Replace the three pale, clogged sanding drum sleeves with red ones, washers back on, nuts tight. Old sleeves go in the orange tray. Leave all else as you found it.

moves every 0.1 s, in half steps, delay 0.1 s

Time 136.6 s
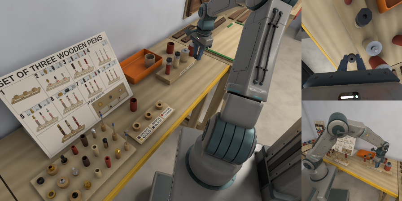C547 R570641454500600500462500592025e584537378

R509578493500620500500
R501562498500620500500
R500544500500610500500
R500528500500570500500
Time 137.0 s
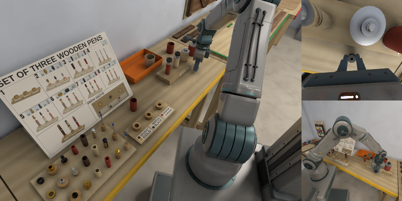C547 R571656452500600500544500590025e578541383

R503518499500528500500
R501508498
R498504499500500500513
hold
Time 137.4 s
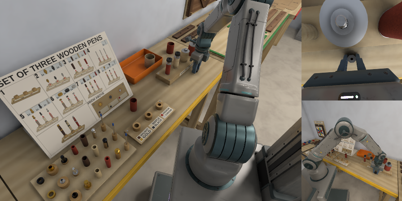C547 R572659452500600500563500578026e574542385

R500502500
hold
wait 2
R500492500
R498484499
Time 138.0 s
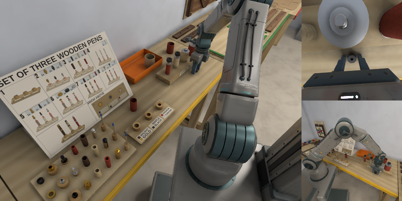C547 R572659452500600500563500578038e575542385

R498474499
R497464501
R489432510
R476400521500500500494
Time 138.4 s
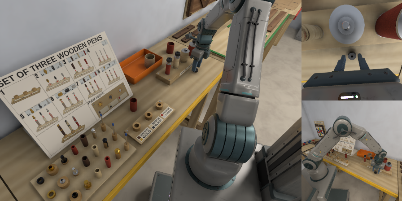C547 R571653452500600500562500578038e574540383

R455392536
R441408548e476498502
R438436554e476512516
R446458547
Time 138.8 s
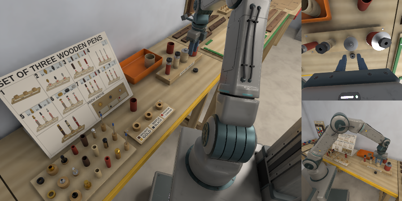C547 R562633460500600500562500578032e570536380

R467480527
hold
hold
hold
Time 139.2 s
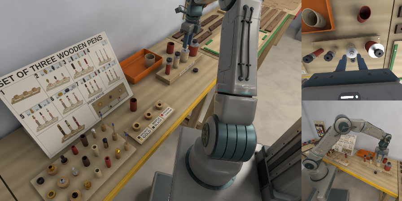C547 R556629465500600500562500578032e567539383

R499514502
R499528502
R499530502
R499520502
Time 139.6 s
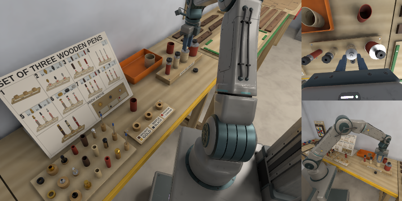C547 R556632465500600500563500578032e567540384

R497512501
R498510499
hold
hold
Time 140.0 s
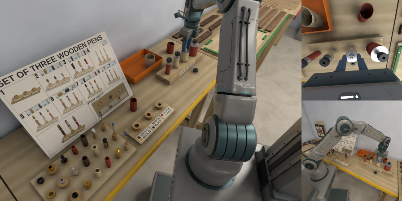C547 R556635465500600500562500578032e566541385

R500500500500500500468
hold
hold
hold
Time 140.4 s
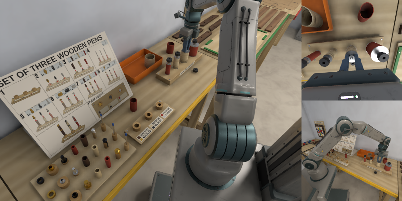C547 R556635465500600500562500578017e566541385

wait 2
R500490500
R500476500
R498460499
R501454494
R509468466
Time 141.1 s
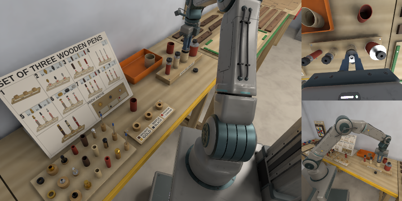C547 R556631465500600500563500578017e566540384

R520496435
R526532422
R525560424
R520580435
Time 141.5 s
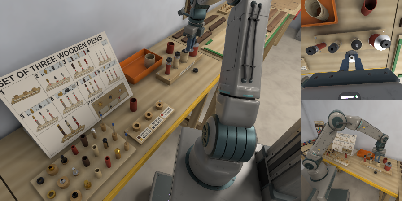C547 R559629455500600500562500578017e568532376

R516586446
R511586462
R509582477
R503564490
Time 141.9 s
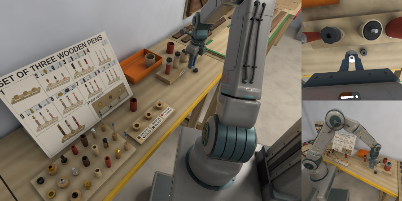C547 R562647443500600500562500578017e569532375

R502544497e508520521
R498528499
R500518500
R499508502
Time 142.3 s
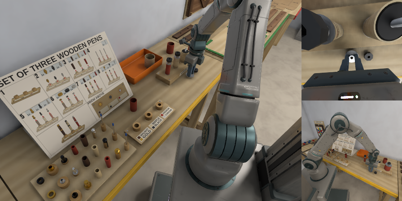C547 R563657442500600500562500578017e571536380

R500502500500500500513
R500502500
hold
hold
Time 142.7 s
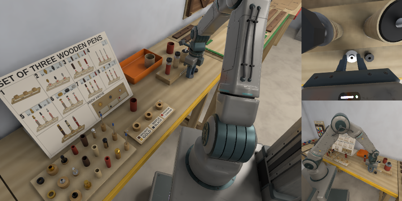C547 R563658442500600500562500578030e570537381

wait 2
R500486500
R498468503
R494440517
R488422535
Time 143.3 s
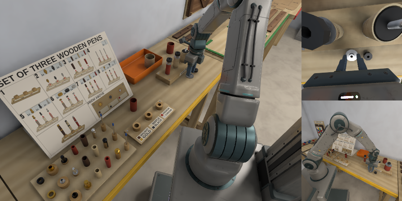C547 R563654443500600500562500578030e570535379

R484414551
R482414557500500500524
R480418560
R479426562
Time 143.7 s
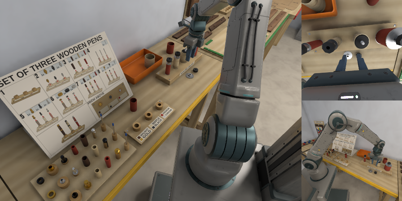C547 R559637453500600500562500578047e569533377

R480456560
R484490554
R491538534
R497568512500500500497
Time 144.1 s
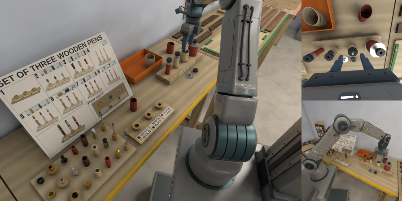C547 R555630465500600500562500578054e566538382

R502570501
R503550499502500501497
R500532500503500499497
R501522498501500498497
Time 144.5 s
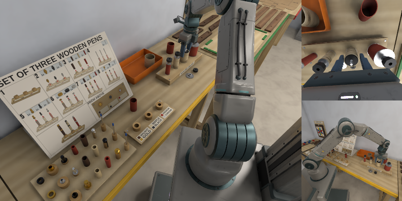C547 R556642466500600500562500578048e566543387

R500512500500500500497
R498504499500500500497
R498500499500500500497
R500498500500500500497
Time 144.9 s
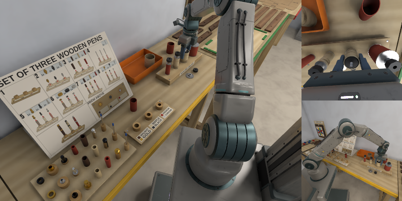C547 R555644465500600500562500578042e566544388

R502500501500500500497
hold
R502500501500500500497
hold
hold
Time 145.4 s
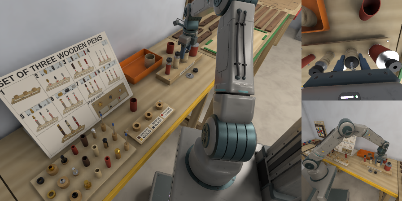C547 R555644465500600500562500578042e566544388

R500490500
R500478500
R500460500
R500446500
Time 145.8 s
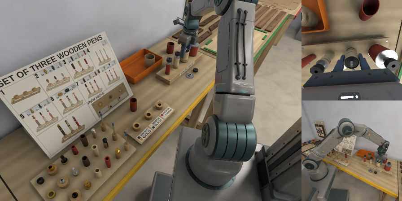C547 R555643465500600500562500578042e566543387

R500434500e507480481
R500424500
R501426498
R498432499
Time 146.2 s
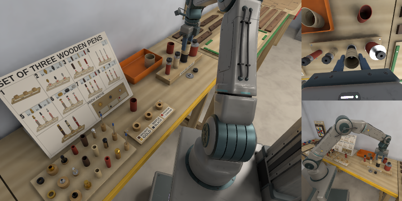C547 R556630465500600500562500578042e567539384

R498460499
hold
hold
hold
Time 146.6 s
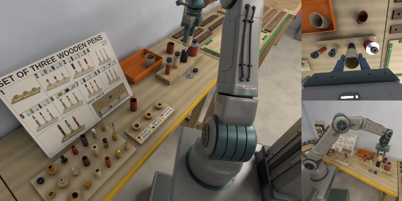C547 R556620465500600500562500578042e566537381

R477486491
R452476483
R418486470
R398508460
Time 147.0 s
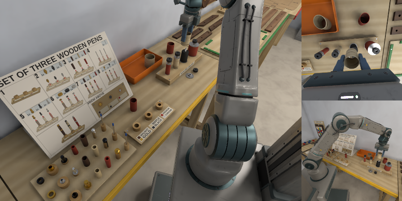C547 R551618464500600500562500578042e564535380

R389526456
R387532458
R389538459
R394542460
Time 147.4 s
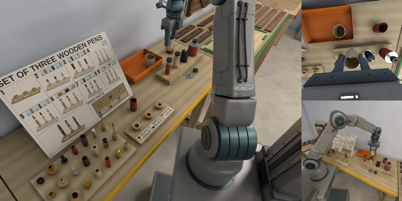C547 R529622455500600500562500578042e555533376

R394546460
R395548461
R405550464
R421552472
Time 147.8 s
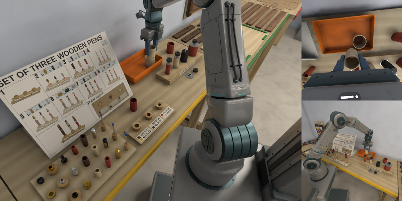C547 R507631446501600500562500578042e545534376

R455562482e479524520
R483572494
R502562501
R502546501
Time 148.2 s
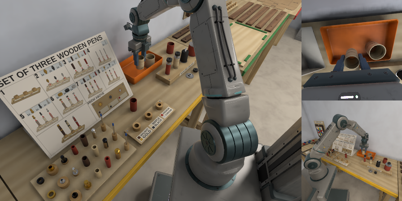C547 R497644442501600500563500578042e539539380

R500528500
R500520500
R498508499
R498502499500500500512
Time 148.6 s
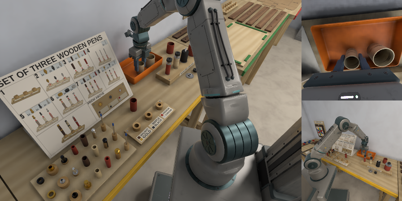C547 R497652442500600500562500578042e538542382

hold
hold
hold
hold
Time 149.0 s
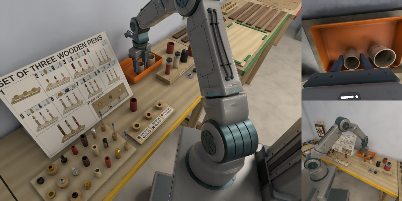C547 R497652442500600500562500578054e538542383

hold
R501488498
R501474498
R500454500
R504444505502500501503
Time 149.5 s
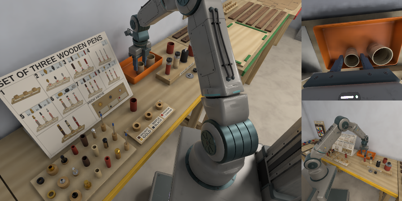C547 R497648442500600500562500578054e538541382

R530454536502504504500
R557470572504510505500
R574488594504512505500
R575496596506512506500
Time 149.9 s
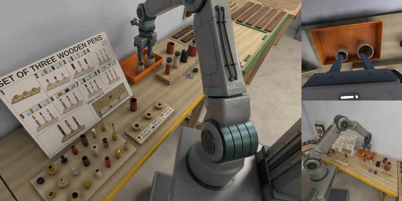C547 R504640452498600502566500575057e542539381

R574498594506512506500
R576500595506512506500
R576502595506512506500
R573502593508512507500
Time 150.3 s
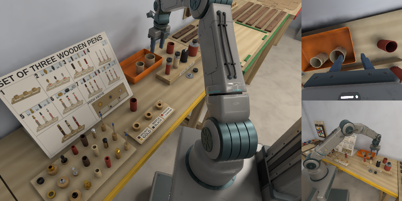C547 R520640472494600506572500569057e549547390

R573502593509512505500
R571502592507512504500
R562502579507512504500
R549502562507512504500
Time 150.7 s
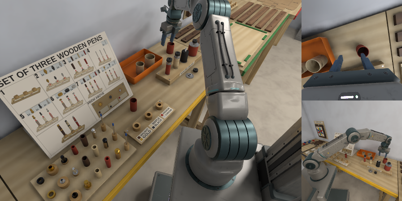C547 R534640491491599511578500563057e556561399

R528500535
hold
hold
hold
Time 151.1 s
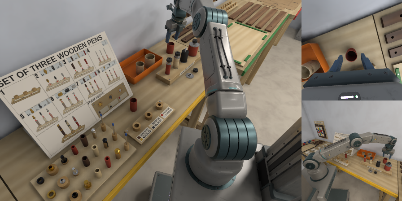C547 R539641497490599513580500559057e558570403

hold
hold
R498528499
R498552499502500501497
R500558500
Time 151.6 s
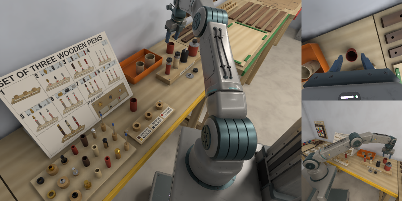C547 R539642497490599514580500560057e558570403

R502538501500500500497
R501524498
R500518500500500500497
hold
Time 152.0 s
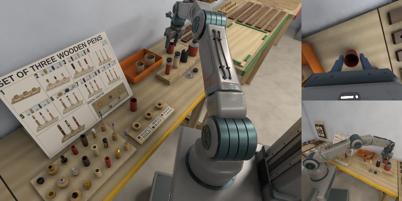C547 R539651497490599514580500560051e558573404

R500502500500500500497
hold
R498500499500500500497
hold
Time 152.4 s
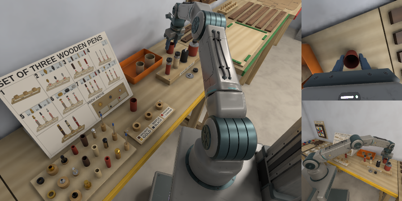C547 R539653497490598514580500560045e558573405

R501500498500500500497
hold
R498500499500500500497
hold
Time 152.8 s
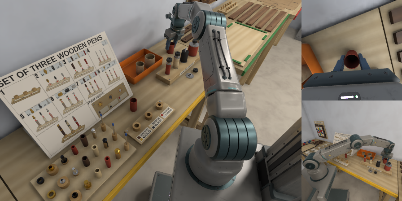C547 R539653497490598514580500559041e558573404

hold
R500500500
hold
R500492500
R500478500
R508452486500496500500
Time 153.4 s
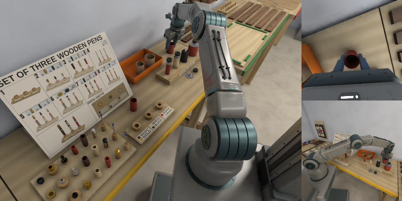C547 R539652497490598514580500560041e558573404

R518424462500490500500
R532408440500484500500e541394448
R540408426500482500500
R542418418500482500500
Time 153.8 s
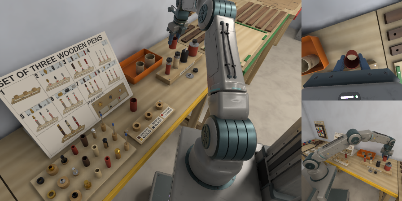C547 R542639491489598514576500564041e562559398

R543422414500482500500
R541430413498482499500
R539444419497482501500
R527468439497486501500
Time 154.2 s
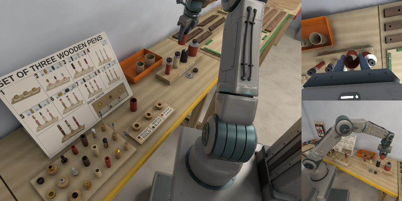C547 R551622474488598513567499574041e570538383

R514492469
R502506492
hold
hold
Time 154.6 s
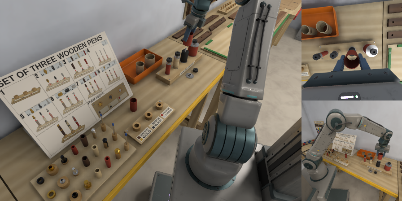C547 R555619466487598511563500578041e573532376

hold
hold
R500524500
R502544501
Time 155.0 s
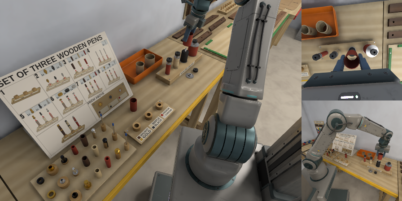C547 R555619466487598511563500578041e573533376

R502550501
R500538500
R498526499
R500516500
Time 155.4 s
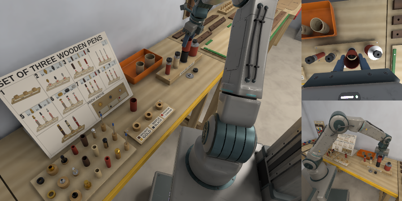C547 R555628466486598511563500578041e573535379

R502510501
R501508498
R500504500
hold
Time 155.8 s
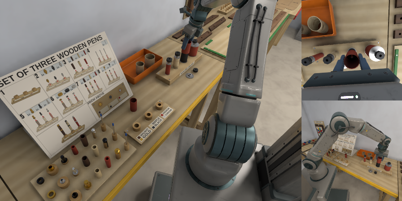C547 R555631466486598511563500578041e573536380

hold
hold
R500524500
R500546500
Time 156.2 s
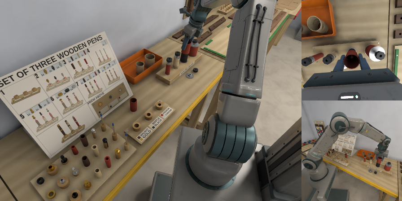C547 R555631466486598511563500578041e573536380

R502560501
R500552500
R502540501
R500526500
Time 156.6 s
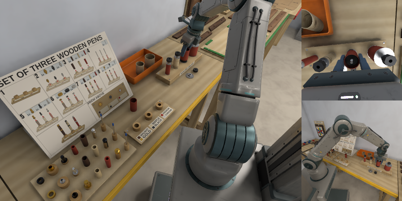C547 R555642466486598511563500578041e574540383

R500512500
R500506500500500500512
hold
hold
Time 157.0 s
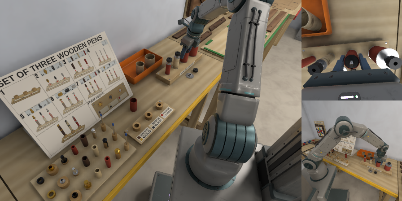C547 R555644466486598511563500578053e574541384

hold
R500498500
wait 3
R498490499
R498478499
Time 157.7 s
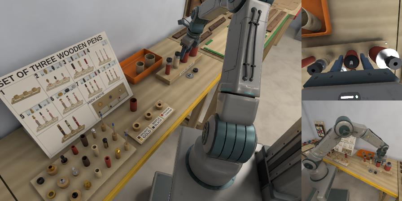C547 R555644466486598511563500578053e574541384

R498464499
R500454500
R500440500
R501438494
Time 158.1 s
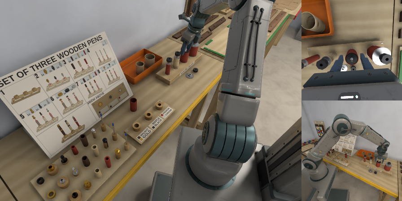C547 R555636466486598511563500578053e573538382

R510460464498498496500
R521492433493498491500e504466458
R526528418492500490500
R527556420492502490477
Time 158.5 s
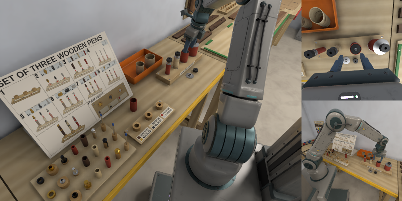C547 R558630457490599508562500578053e573532375

R521578433492500490500
R519588446492500490500
R512582465492500490500
R507566481492500490500
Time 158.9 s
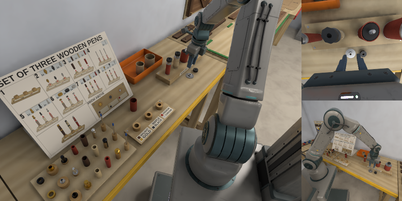C547 R562646444497600503562500578030e573531374

R502538492
hold
hold
hold
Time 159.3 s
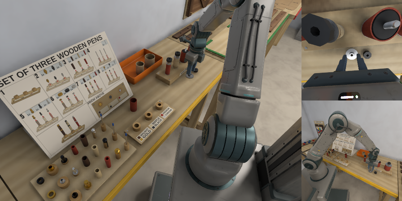C547 R563653442500600500562500578030e571534378

R501514503
R502526501
R500528500
R500518500
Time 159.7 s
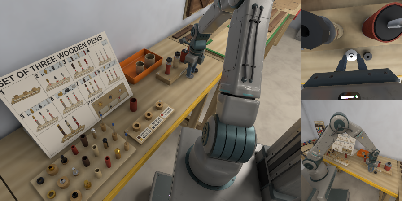C547 R563657442500600500562500578030e571536379

R500508500
hold
hold
R498500499500500500469
